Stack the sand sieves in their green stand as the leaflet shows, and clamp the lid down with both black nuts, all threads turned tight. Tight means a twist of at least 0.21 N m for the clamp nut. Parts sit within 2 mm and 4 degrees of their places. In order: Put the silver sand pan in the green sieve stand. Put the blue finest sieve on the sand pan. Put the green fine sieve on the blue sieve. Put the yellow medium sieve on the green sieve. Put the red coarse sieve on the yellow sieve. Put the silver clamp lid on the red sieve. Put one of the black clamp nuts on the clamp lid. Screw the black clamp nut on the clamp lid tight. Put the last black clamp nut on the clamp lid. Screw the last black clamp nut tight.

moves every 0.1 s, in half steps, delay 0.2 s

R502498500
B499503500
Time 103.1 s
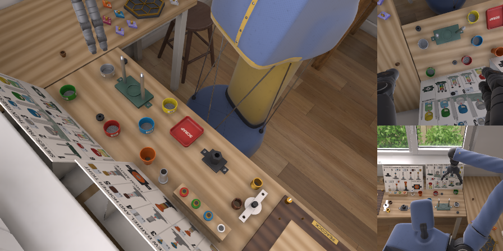C559 R443637408500600500549500413152t500408677i515590678m485590678e443529517

R504498498 B496511500
B493522500
B490533500
B486542500
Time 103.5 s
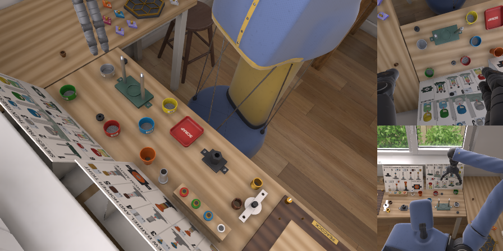C559 R446637405500600499549499413152t500408677i515590678m485590678e447529513

B483549500
B482555500
B481559500
B480561500
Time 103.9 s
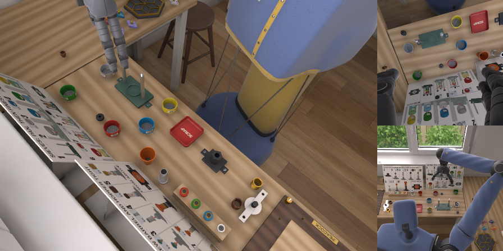C559 R463637389500600500549500413152t500408677i515590678m485590678e464529497

B480561500
B481558500
B483553500
B485547500
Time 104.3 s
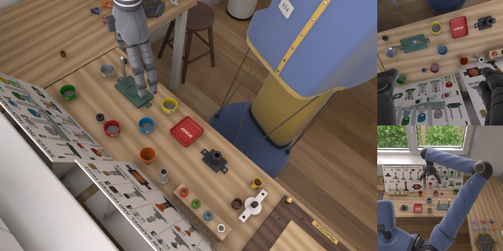C559 R483637370500600500549500413152t500408677i515590678m485590678e484529479

B488538500
B491528500
B494518500
hold
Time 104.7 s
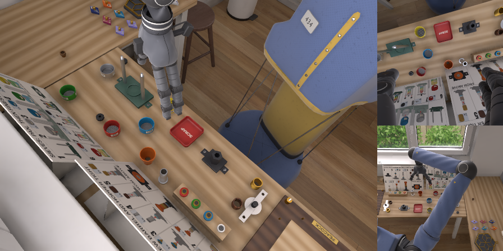C559 R497637357499600500549500413152t500408677i515590678m485590678e497529467

hold
hold
hold
hold
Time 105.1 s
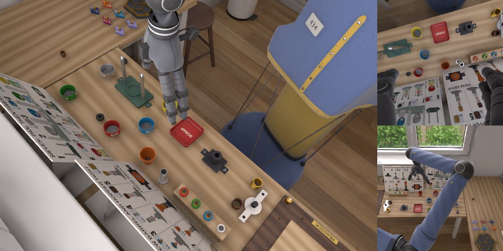C559 R497637357500600500549500413152t500408677i515590678m485590678e498529466

R500500506500492500500t500505500i500495500m500495500
R488506519500482500500t500512500i500488500m500488500
R473516538500466500500
R464522553500450500500t500510499i500490499m500490499
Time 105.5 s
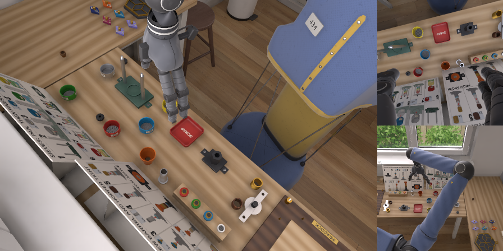C559 R495638360500600500558500418143t500416677i515582679m485582679e498529467

R457526565500440500500t500508499i500489499m500489499e494506556
R453528567500436502500t500507500i500489500m500489500e496504556
R453528569500434502500t500506500i500488500m500488500e496508556
R453528569500434500500t500506500i500487500m500487500e496510556
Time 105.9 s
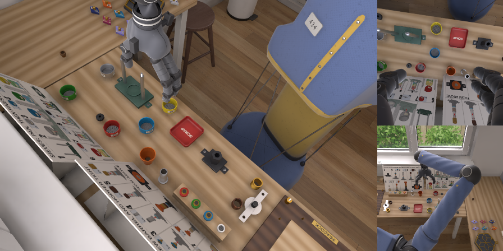C559 R485645375500600499588500453120t500426677i515569678m485569678e496531479

R452528571500434500500t500507500i500488500m500488500e496510554
R450528570500434502500t500508500i500488500m500488500e494516554
R450528570500434502500t500509500i500488500m500488500e479540559
R452528571502434502500t500509500i500488500m500488500e480542557
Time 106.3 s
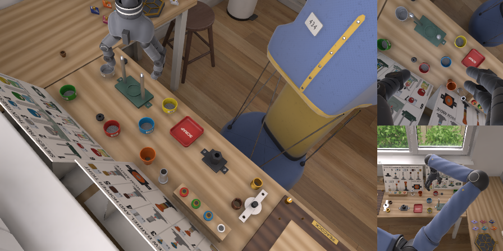C559 R473652390500600499600500503097t500435677i515554678m485554678e496533492

R451530568502434502500t500509500i500495500m500495500e492526550
R453530569500434500500t500509500i500495500m500495500e490534551
R453530569500432500500t500509500i500497500m500497500e484546557
R453534569502432502500t500511500e488540551
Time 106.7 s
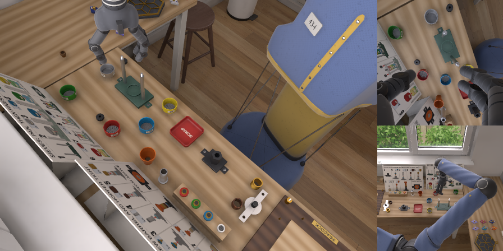C559 R462659406501600499586500552078t500446677i515546678m485546678e493540505

R455540565502434502500t500504500i500495500m500495500
R457544563500436502500t500502500i500499500m500499500e486550547
R461552559500448502500t500504500i500497500m500497500e482558545
R464562555500464502500t500512498i500493499m500493499e483554535
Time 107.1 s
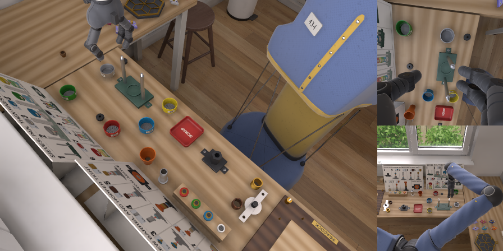C559 R452667419500600500555500584068t500452677i515542678m485542678e491549516

R468566546500480502500t500503500i500501500m500501500e479568534
R473572542t500499500e478574530
R477580534e481560517
R484582525e483552509
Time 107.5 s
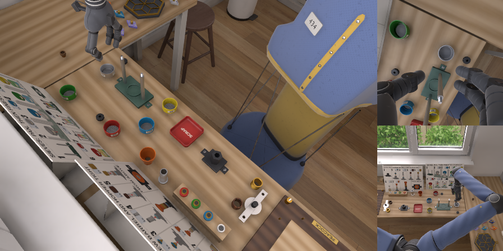C559 R444683430500600500539500592061t500457676i515541678m485541678e487563524

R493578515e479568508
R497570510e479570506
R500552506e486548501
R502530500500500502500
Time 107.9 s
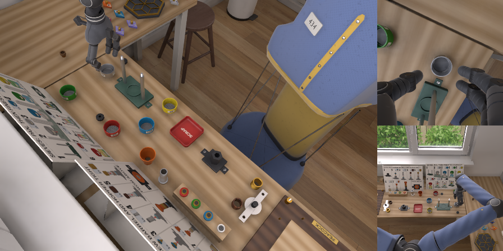C559 R441703435500600500539500592065t500455676i515543678m485543678e483575526

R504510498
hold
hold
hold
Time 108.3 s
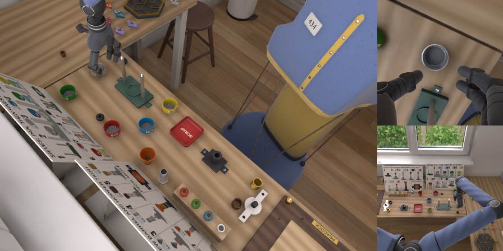C559 R441705434500600500539500592065t500455676i515543678m485543678e482578526

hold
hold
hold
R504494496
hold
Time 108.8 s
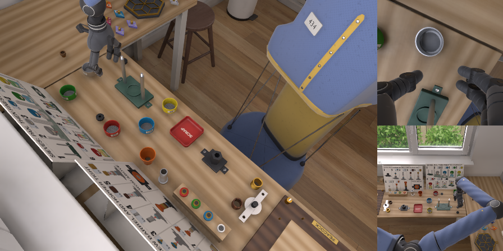C559 R441705434500600500539500592065t500455676i515543678m485543678e482578526

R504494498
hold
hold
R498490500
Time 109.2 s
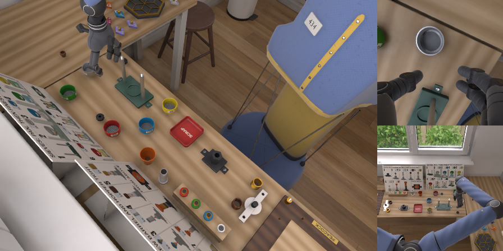C559 R442705434499600500539500592065t500455676i515543678m485543678e482578526

R488484499
R468484498
R450488496
R442494496
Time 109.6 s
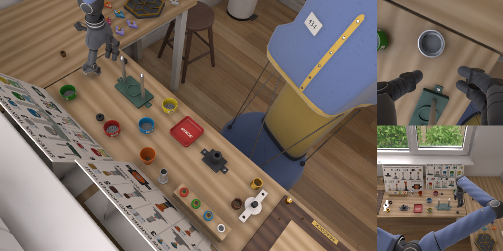C559 R436702434500600500539500592065t500455676i515543678m485543678e482577525

R444498496
R460500497
R478502498e491520489
R492502501
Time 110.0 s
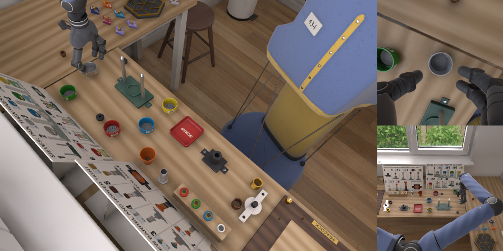C559 R425703433500600500539500592065t500455676i515543678m485543678e480578520

hold
hold
hold
R500502502t500502500i500499500m500499500
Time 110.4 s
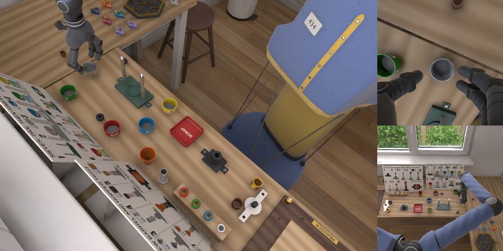C559 R425703434500600500539500592065t500455676i515543678m485543678e480580520

R498510506t500506500i500496500m500496500
R498524504t500502500i500498500m500498500
R500534502t500506499i500494499m500494499
R502530500t500499500i500501500m500501500
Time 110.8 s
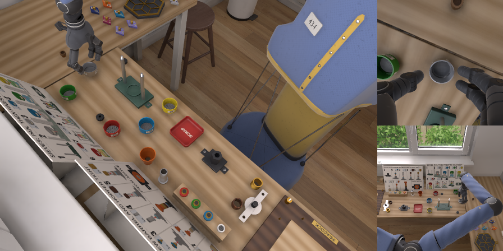C559 R424708434500600500539500592059t500459676i515541678m485541678e479581520

R502518498i500501500m500501500e494526500
R504506498e496522502
hold
Rt500499500
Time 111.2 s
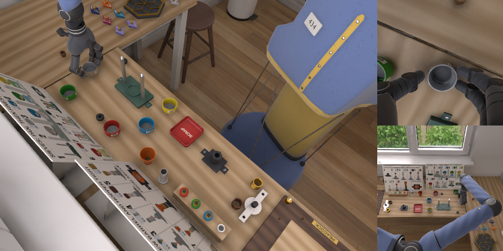C559 R424712434500600500539500592060t500458676i515541678m485541678e478586520

Rt500504500i500496500m500496500
Rt500505500i500495500m500495500
hold
Rt500505500i500495500m500495500
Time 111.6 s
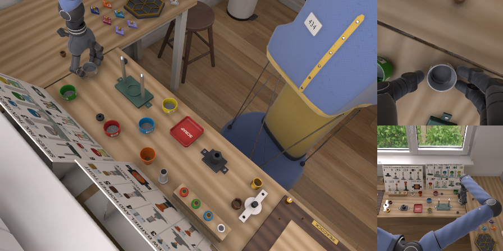C559 R424712434500600500539500592055t500461676i515539678m485539678e478585520

Rt500505500i500495500m500495500
Rt500501500i500495500m500495500
Rt500503500i500498500m500498500
Rt500507498i500496499m500496499
Rt500513497i500493498m500493498
Ri500492498m500492498
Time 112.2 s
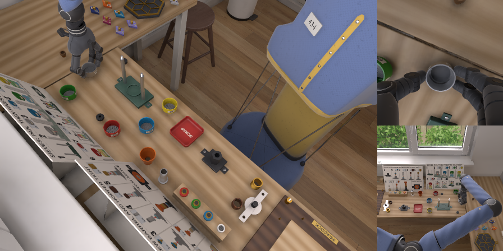C559 R424712434500600500539500592049t500463677i515535678m485535678e478585520

Rt500513497i500491498m500491498
Ri500490498m500490498
hold
R502496500
hold
R502494500
R502484498
R502468498
R504442498
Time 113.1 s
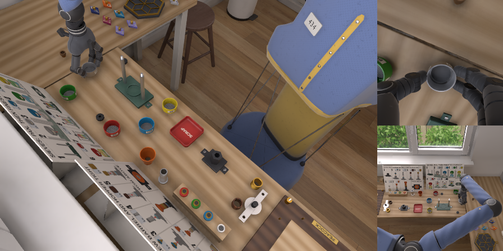C559 R424711435500600500539500592047t500465676i515535678m485535678e478585520

R506420498
R512402495e512458503
R523396490e514452501
R538398481e514456501
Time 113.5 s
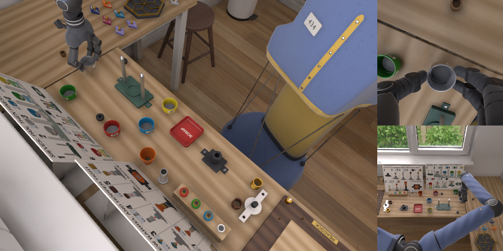C559 R424698434499600500539501592047t500465676i515535678m485535678e481578523

R550408476e512462499
R565422467e515450491
R579438462e517442483
R590454457e513456485
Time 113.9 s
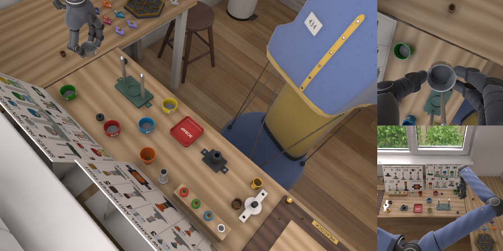C559 R435675429499600500539501592047t500465676i515535678m485534678e485567523

R596468455e505476486
R598482455e499488484
R596492455e496494480
R585506459e494500479
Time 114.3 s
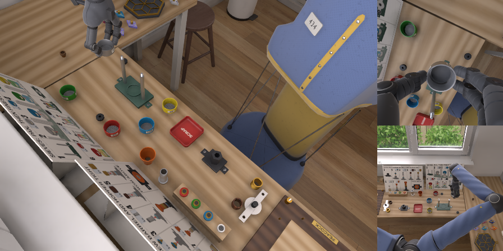C559 R453668421498600500540500592047t500465676i515535678m485534678e487559520

R569518467
R542546481
R519572491
R506592496e475552490
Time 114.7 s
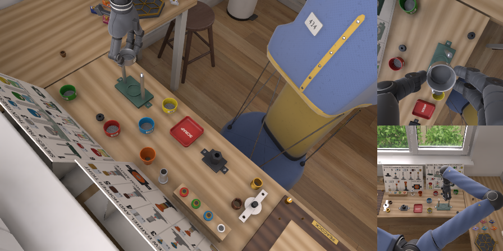C559 R469673413499600501539500592047t500465676i515535678m485534678e485560516

R504600498e477550490
R504594500
R504582500
R504558502e484554503
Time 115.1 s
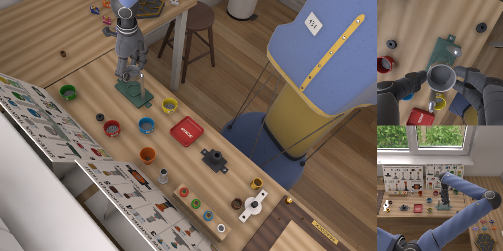C559 R470695412500600501539499592047t500465676i515534678m485534678e480570512

R502534502
R502514500
hold
hold
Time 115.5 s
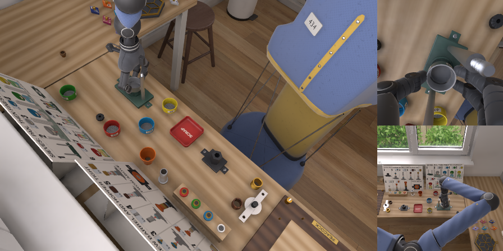C559 R470704413500600500539500592047t500465676i515534678m485534678e478577512

hold
R500504502
R498510504
R498512502
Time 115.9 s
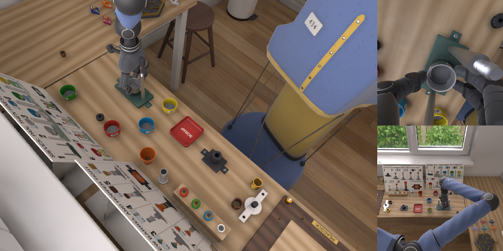C559 R470705413499600500539500592047t500465676i515534678m485534678e478578512

R500510500
R502508500
R504506500
R504504500
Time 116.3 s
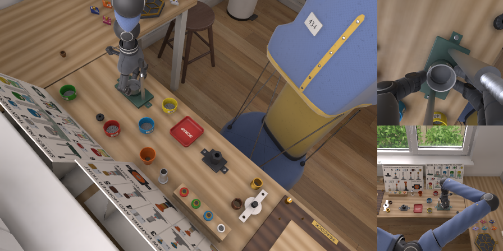C559 R469708413500600500539500592047t500465676i515535678m485535678e477580512

hold
hold
R502498500
hold
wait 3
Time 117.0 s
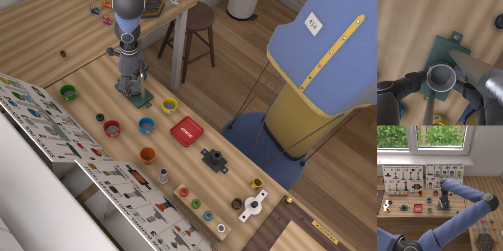C559 R469709413500600500539500592049t500464677i515536678m485536678e477580512

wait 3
Rt500508498i500493499m500493499
Rt500502500i500498500m500498500
Rt500499500i500501500m500501500
Rt500498500i500502500m500502500
Rt500497500i500504500m500504500
Rt500497500i500504500m500504500
R502496498i500503500m500503500
Rt500498500m500501500
hold
hold
Rt500499500
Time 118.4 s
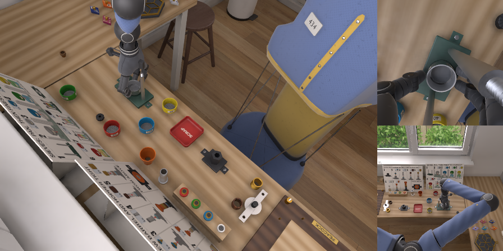C559 R469709413499600500539500592057t500459677i515539678m485539678e477580512

hold
R502498500
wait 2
R502494500
R502486500
R504472498t500496500i500504500m500504500
R504446498
R502420498t500496500
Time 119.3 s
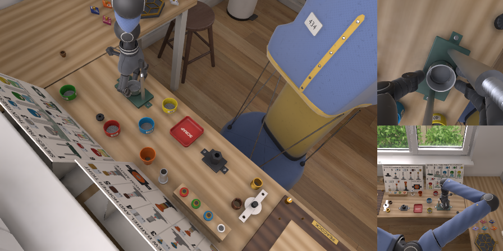C559 R469707413499600500539500592057t500459677i515539678m485539678e478579513

R502404498e519452516
R502396498e521448512
R502394494e519452508
R507402487e518452497
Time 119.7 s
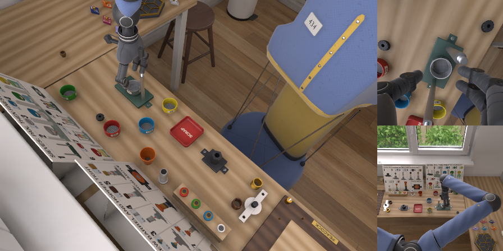C559 R469689413499600500539501592065t500455677i515543678m485543678e482569516

R515426465e517436467
R525450440e511438439
R535474416e498464420
R539492407e489488413
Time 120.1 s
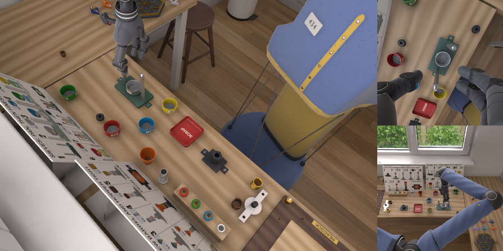C559 R471671408499600500539501592065t500455677i515543678m485543678e486555509

R541506405e485498409
R541520407e485506409
R537542417e483524414
R532562430e478542426
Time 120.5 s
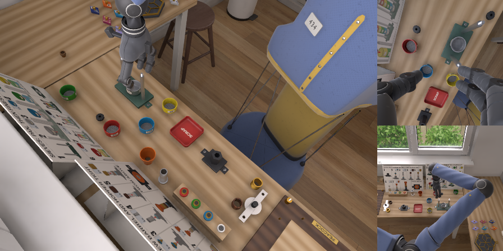C559 R480671388499600501539499592065t500455677i515543678m485543678e483553488

R522582454e476552444
R514594475e473564466
R509594491e469578484
R504584500
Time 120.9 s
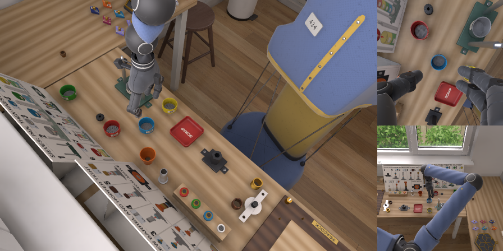C559 R485689374500600501540499592065t500455677i515543678m485543678e478563474

R502560504
R502534502
R502514500
hold
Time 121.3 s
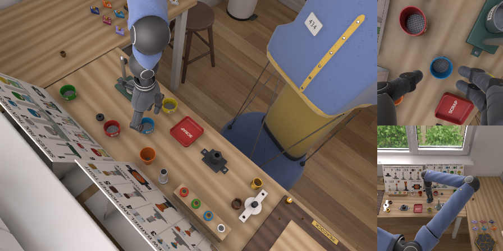C559 R485703374500600500539500592065t500455677i515543678m485543678e475573471

hold
R500504502
R498512502t500504500i500497500m500497500
R498524502t500502500i500498500m500498500
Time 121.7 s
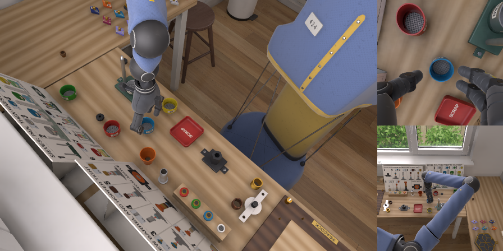C559 R485704374500600500539500592065t500455677i515543678m485543678e474574472

R500534502t500505500i500496500m500496500
R502530500t500501500i500499500m500499500
R502518498
R502506498t500499500m500501500
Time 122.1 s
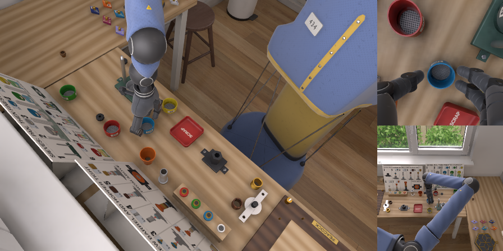C559 R484711374500600500539500592059t500459677i515540678m485540678e473579471

hold
R502498500
Rt500505500i500495500m500495500
hold
Rt500505500i500495500m500495500
